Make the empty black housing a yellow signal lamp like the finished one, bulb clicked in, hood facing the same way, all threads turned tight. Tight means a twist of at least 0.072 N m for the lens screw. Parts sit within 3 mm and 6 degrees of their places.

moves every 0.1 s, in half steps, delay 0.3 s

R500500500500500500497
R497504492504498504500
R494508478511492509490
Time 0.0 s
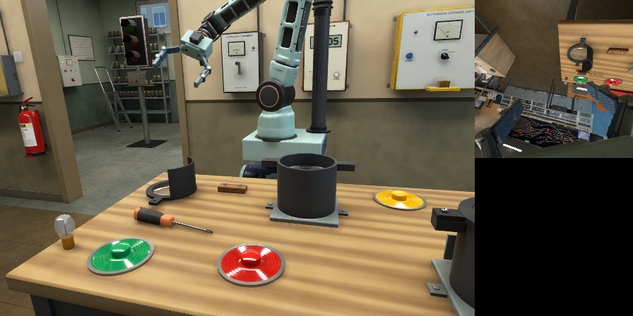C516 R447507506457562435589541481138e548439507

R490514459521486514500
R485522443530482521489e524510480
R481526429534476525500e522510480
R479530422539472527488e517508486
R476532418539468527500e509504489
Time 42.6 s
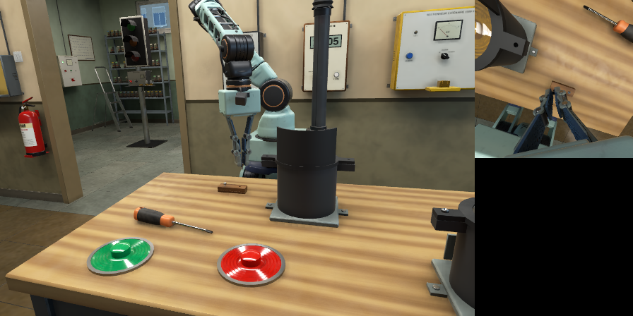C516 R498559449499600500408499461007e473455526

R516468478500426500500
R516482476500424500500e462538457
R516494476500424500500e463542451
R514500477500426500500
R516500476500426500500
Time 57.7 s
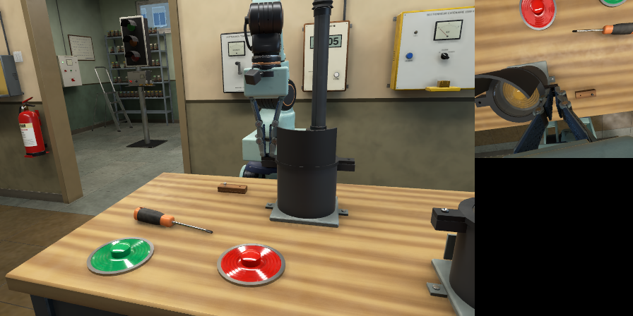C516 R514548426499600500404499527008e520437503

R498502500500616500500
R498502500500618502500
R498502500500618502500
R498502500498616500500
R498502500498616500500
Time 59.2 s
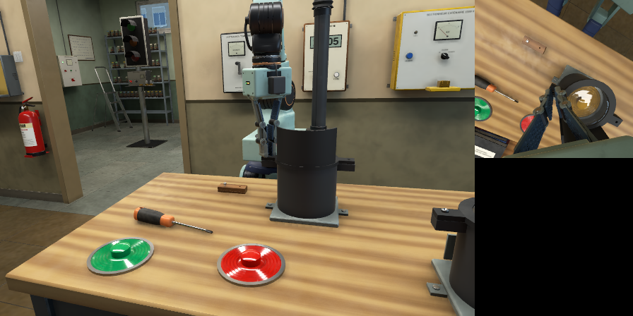C516 R514548426499600500589501545008e522437503

R502502502500496500500
R502502502500468500500
R502500500500432500500
R500500500502406500500
R500500500502392500500
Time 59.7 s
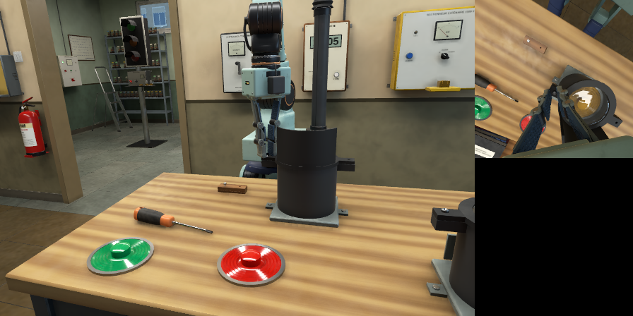C516 R513548426499600499587501549016e522437503

R500500500500386500500
R500500500500384500500
R500500500500382500500
R500500500500384498500e490500501
R500500500502382498500
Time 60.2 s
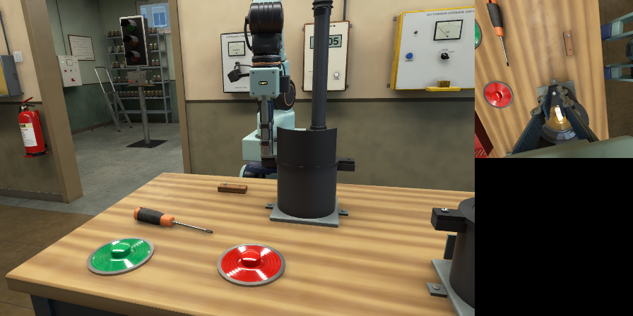C516 R513548426498600500511500599016e522437503

R498500500500384500500
R502500500500384500500
R502500500500382500500
R500500498500384500500
R498500500500382500500
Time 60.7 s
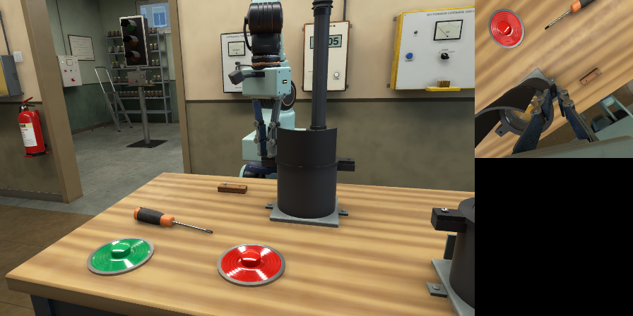C516 R513548426499600500410499544016e520437504

R500500502500382500500
R500500500502382500500
R500500500502382500500
R500500500500384500500
R500500500500384500500e488502503
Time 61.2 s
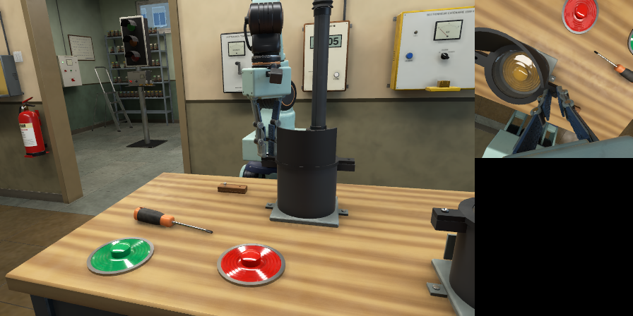C516 R513548426499600500415499448016e520437504

R500500500500382500500
R498502500500382498500
R500502500500382500500
R502502500500382500500
R502502500500384500500
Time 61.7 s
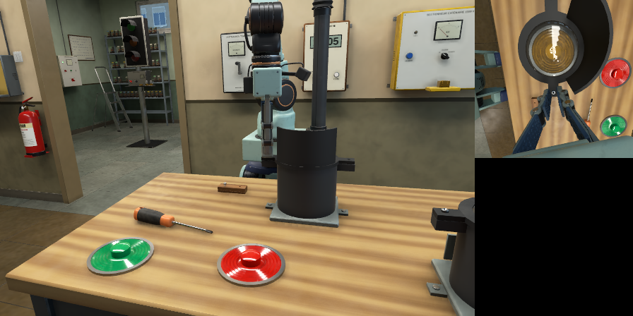C516 R513548426499600500519500402016e517438504

R500502502500390500500
R500500502500400500491e480502502
R500500502500434500500
R498500500500474500500
hold
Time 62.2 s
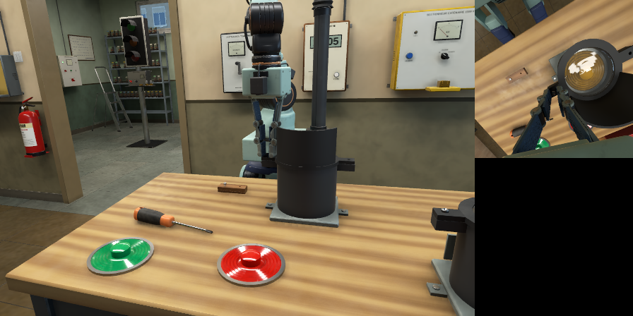C516 R513548426499600500592501460016e515438504

R498500500500504500500
R498500500500532500497
R498500500500568500500
R498500500500594500500
R498500500500610500500
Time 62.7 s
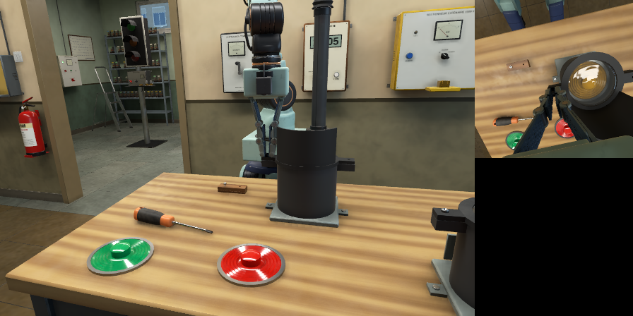C516 R514549426499600500596501471008e513438504

R498500500500618500500
R498500500500620502500
R498502500500618502500
R498502500500618500500
R498502500500618500500
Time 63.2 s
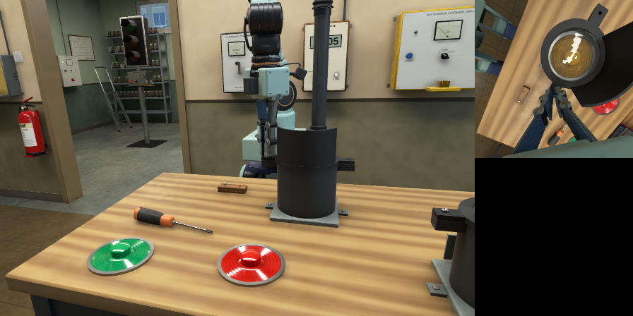C516 R514548426499600499537500407008e516438504

R498502500500618500500
R498502500500618500500
R498502500500618500500
R498502500500618500500
R498502500500618500500
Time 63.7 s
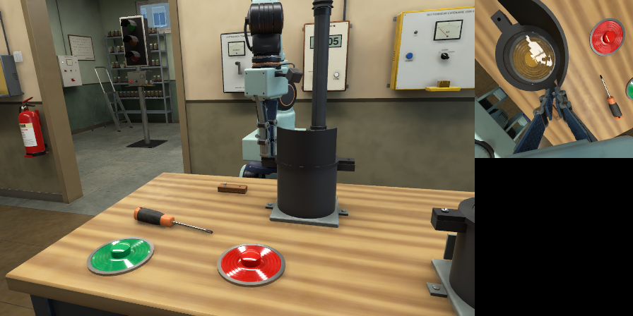C516 R514548426499600499433499426008e519437504

R498502500500616500500
R498502500500618500500
R498502500500618500500
R498502500500618500500
R498502500500618500500
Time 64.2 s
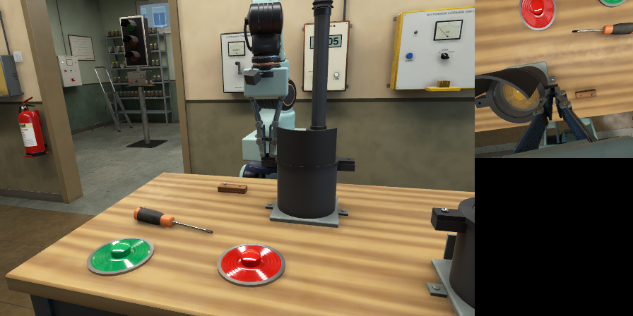C516 R513548426499600499404499527008e521437504

R500502500500616500500
R500502500500616502500
R500502500500618502500
R498504500500616500500
R498504500500616500500e494502499
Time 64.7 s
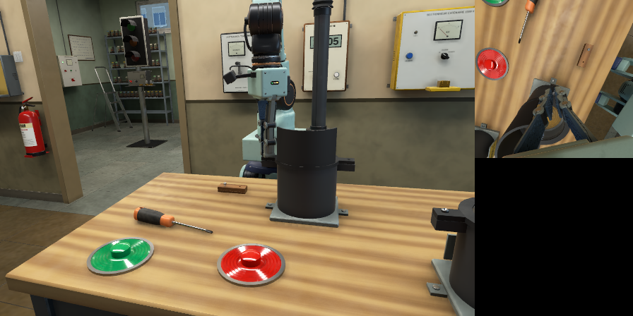C516 R513548426499600499482500598008e522437503

R498504500500610500500
R498504500500604500500
R500504500500568502500
hold
R498504500500504500500
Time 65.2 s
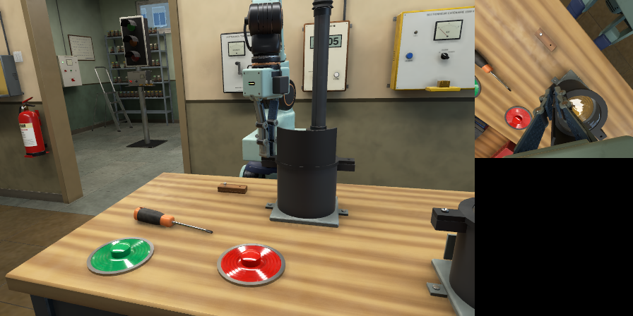C516 R513548426499600499578501563008e522437503

hold
R500500500
hold
hold
hold
R500500500500500500508
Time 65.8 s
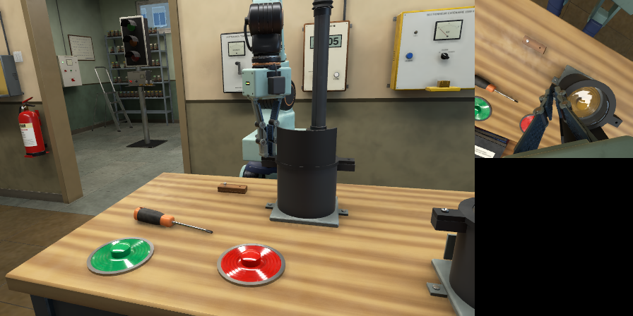C516 R513548426499600499589501546008e522437503

hold
hold
hold
hold
R500502500500476500500
R500502500502440500500
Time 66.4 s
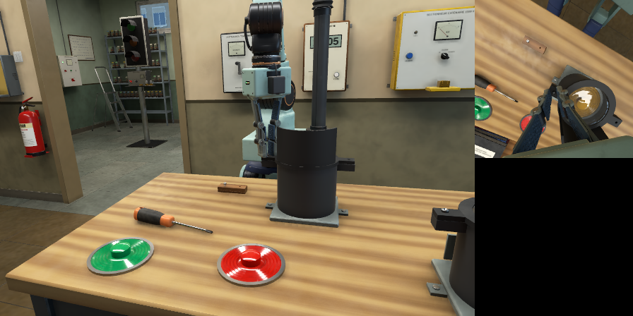C516 R513548426499600499589501546016e522437503

R500502500502412500500
R498502500500394500500
R500500500500384500500
R500500500500382500500
R500502500500382500500
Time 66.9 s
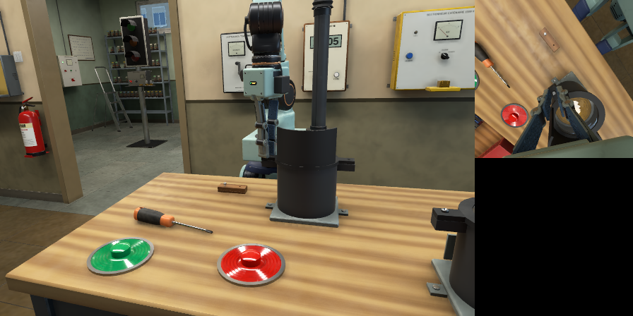C516 R513548426499600500556501583016e522437503

R500500500500382500500
R500500500502384500500
R500500500502382500500
R500500500502382500500
R500500500500382498500
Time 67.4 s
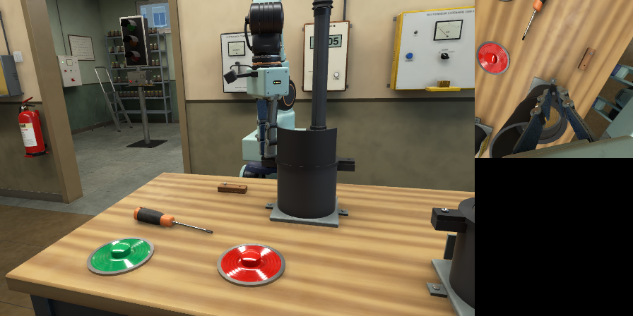C516 R513548426498600499451500587016e521437504

R500500500500382498500
R500500500500382500500
R500500500500384500500
R500500500500382500500e488502501
R500500500500382500500
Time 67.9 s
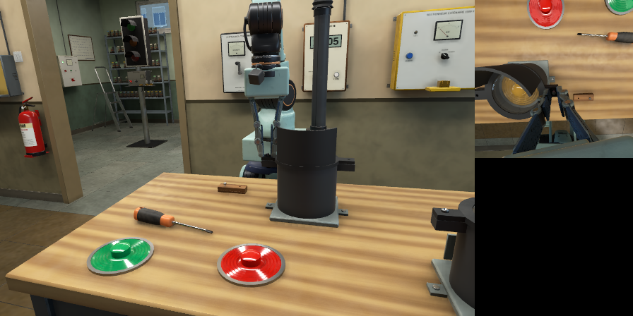C516 R513548426499600500401499484016e520437504

R498500500500384500500
R500500500500384500500
R500502500500382500500
R500504500500382500500
R500504500500382500500
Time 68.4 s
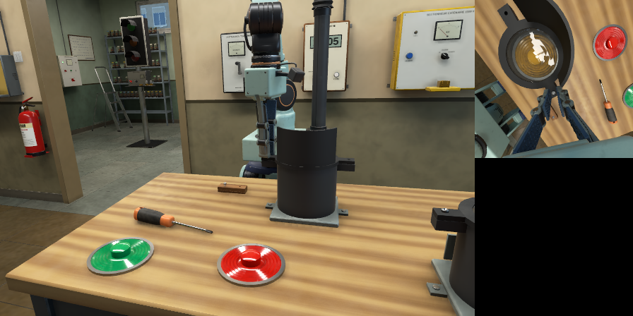C516 R513548426499600500460499408016e519438504

R502504502502384500500
R502504502500382500500
R500504502500388500500
R500504502500394500492
R498504498502426500500e482502498
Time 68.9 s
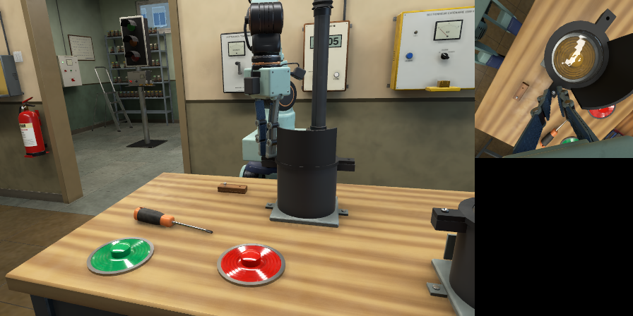C516 R513548426499600500573500431016e516438504

R498504502502468500500
hold
R500502500500500500497
hold
hold
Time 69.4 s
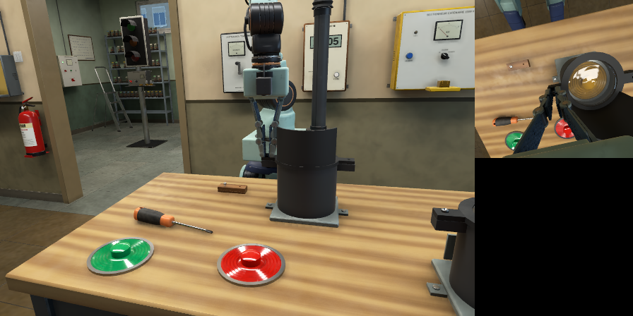C516 R513549426499600500598501480008e514438504

R498502500500526500500
R498502500500562500500
R500502500500592502500
R500502500500608502500
R500502500500618500500
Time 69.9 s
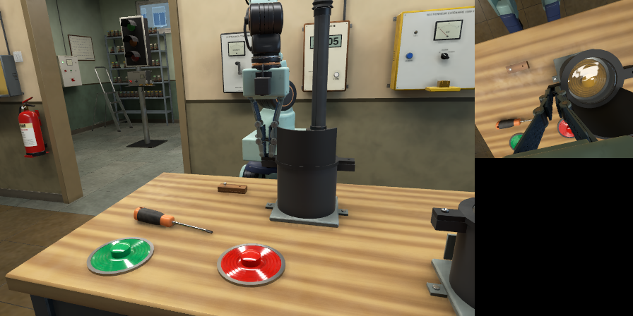C516 R513549426499600500594501467008e514438504

R500504500500622500500
R500504500500620502500
R500504500500620500500
R500504500500620500500
R500504500500618500500
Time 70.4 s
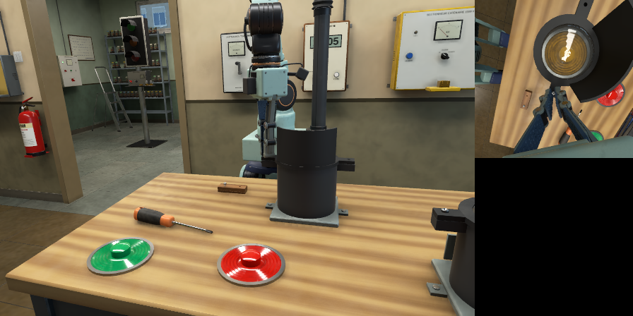C516 R513548426499600500510500401008e518438504

R500504500500620500500
R500504500500620502500
R500504500500622500500
R500504500500620500500
R500504500500618500500
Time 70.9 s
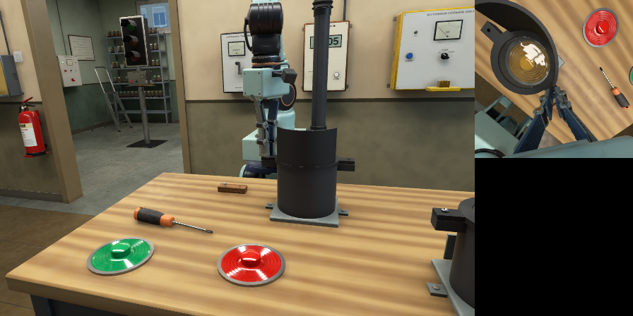C516 R513548426499600499422499438008e520437504

R498504500500620500500
R498504500500620500500
R498506500500620500500
R498506500500620500500
R498506500500620500500e494502497
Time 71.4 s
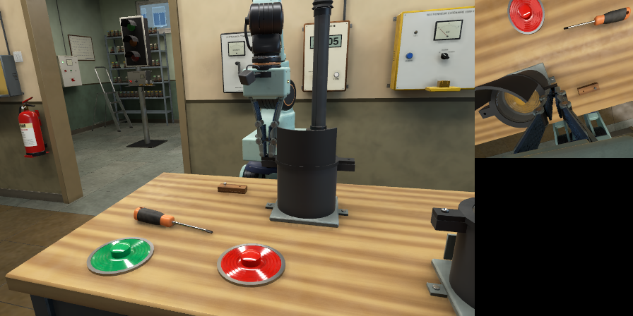C516 R514548426499600500410499543008e521437503

R498506500500618502500
R498506500500620502500
R498506500500620500500
R498506500500620500500
R498506500500614500500
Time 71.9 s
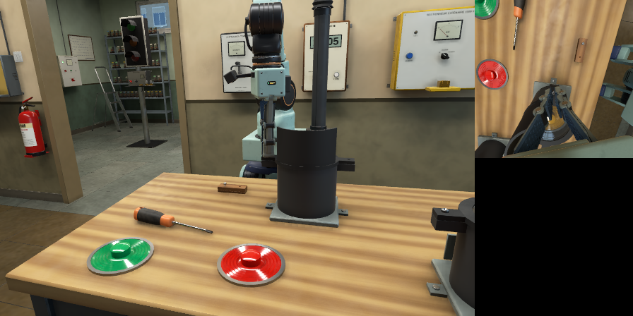C516 R514548426499600499509501600008e522437503

R498506500500608500500
R498506500500578502500
R498506500500536502500
R498506500500510500500
hold
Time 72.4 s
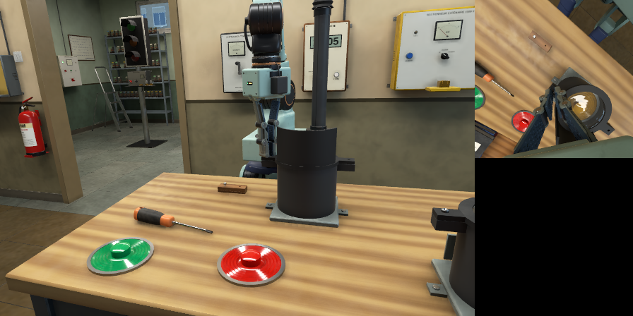C516 R514548426499600499584501553008e522437503

R500500500500500500500
hold
hold
hold
hold
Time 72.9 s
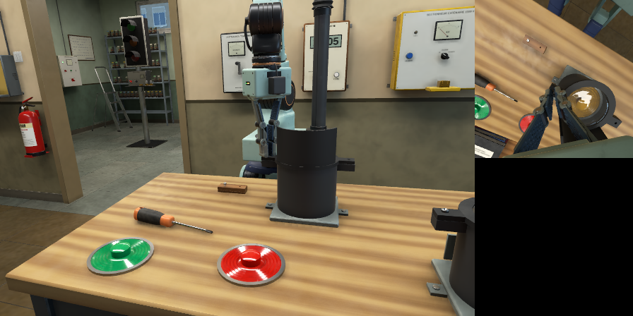C516 R514548426499600499588501547008e522437503

R500500500500500500508
hold
hold
hold
R500502500500486500500
R498502500502450500500
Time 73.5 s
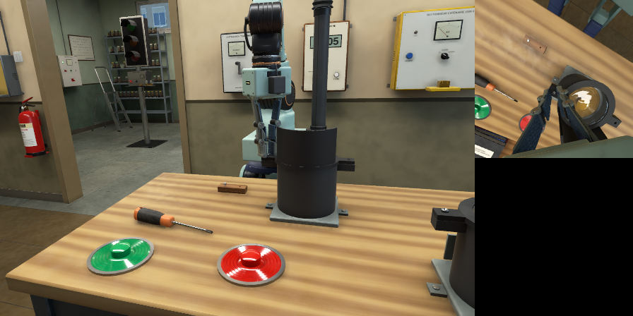C516 R514548426499600499588501547016e523437503

R498502500502416500500
R500502500500396500500
R502502500500388500500
R500502500500384500500
R500502500500382498500
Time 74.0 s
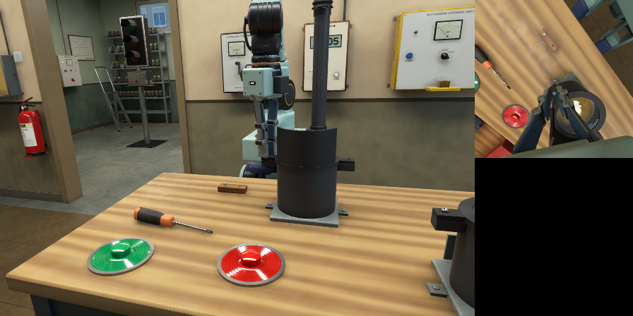C516 R513548426499600500559501581016e522437503

R500502500502382500500
R500502500502384500500
R502502500500384500500
R500502502500382500500
R500502502500382500500
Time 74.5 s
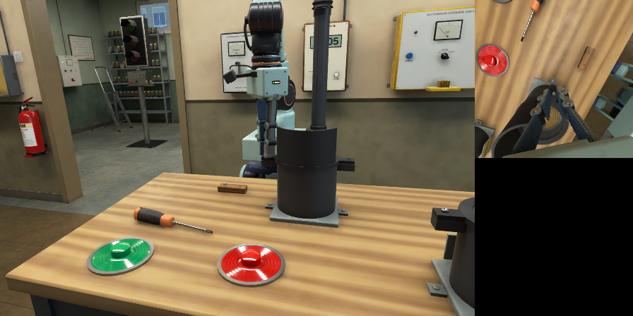C516 R513548426499600500454499589016e522437503

R500502500502382500500
R500502500502384500500
R500502500500382500500
R498502502500382500500
R500502502500382500500
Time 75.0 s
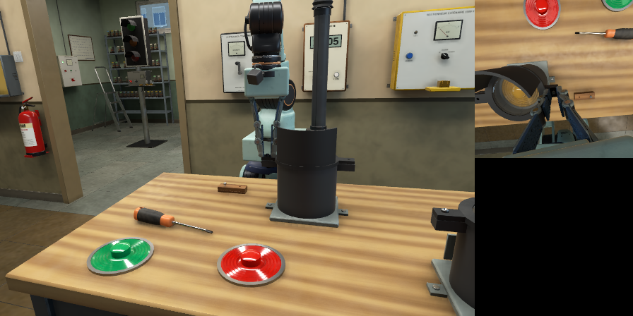C516 R513548426499600500401499488016e521438503

R500502500500384500500
R498502500500382500500e488502501
R500502500500382500500
R500504500500382500500
R502506500500382500500
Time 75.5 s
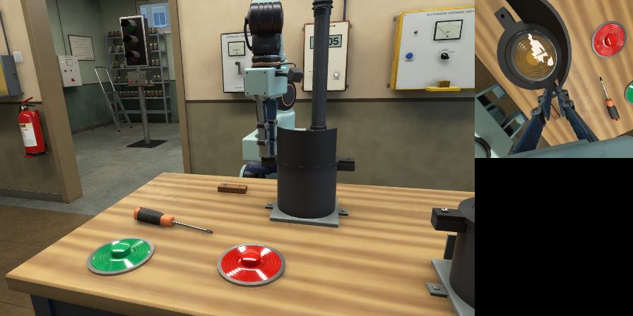C516 R513548426499600500466499406016e519438504

R500506500502382500500
R500506500502380500500
R500506502500386500500
R500506504500394500500
R502506504500416500492
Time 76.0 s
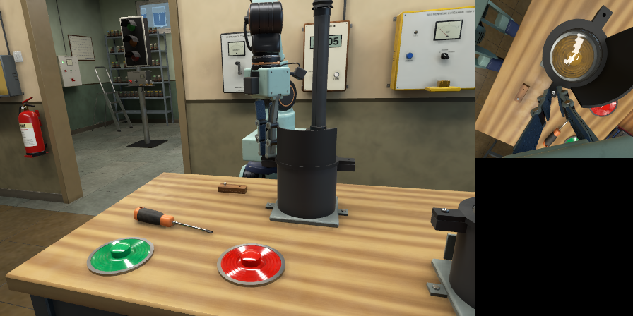C516 R513548426499600500570501429016e517438503

R500506502502458500500
hold
R500504500500500500497
hold
hold
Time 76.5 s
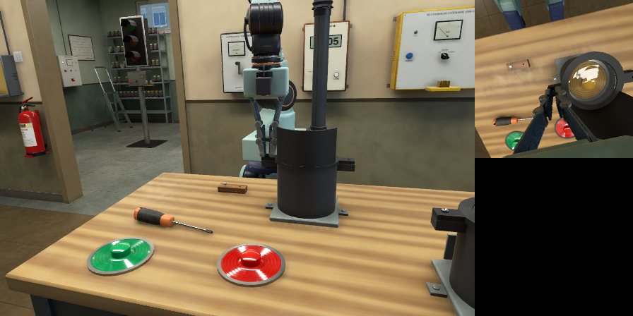C516 R513549426499600500598501480008e516438504

R498504500500518500500
R498504500500554500500
R500504500500586502500
R500504500500606502500
R500506500500616500500
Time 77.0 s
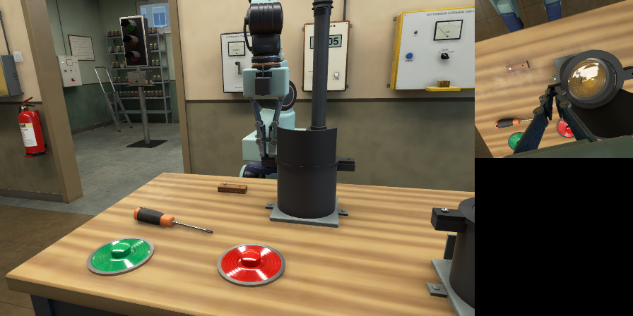C516 R513549426499600499595501470008e517438504

R500506500500618500500
R500506500500618500500
R500506500500620500500
R500506500500620500500
R500506500500622500500
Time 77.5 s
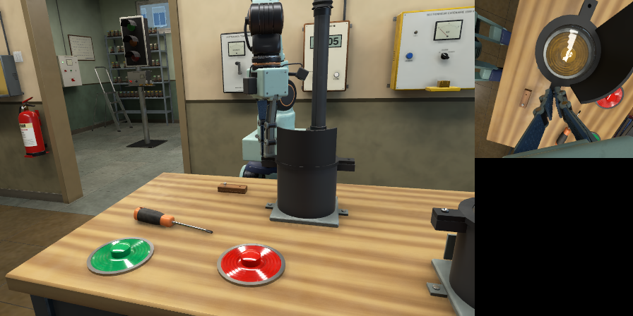C516 R513548426499600500514500401007e519438504

R500506500500620500500
R500506500500618500500
R500506500500620500500
R500506500500620500500
R500506500500620500500
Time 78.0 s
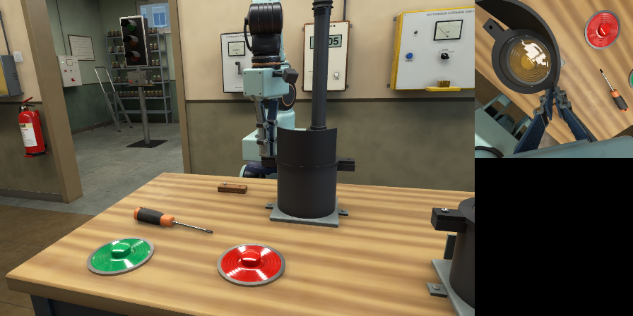C516 R513548426499600499417499444007e521438503

R498506498500620500500
R498506498500620502500
R498508500500620502500
R498508500500622500500
R498508500500620500500e494500497
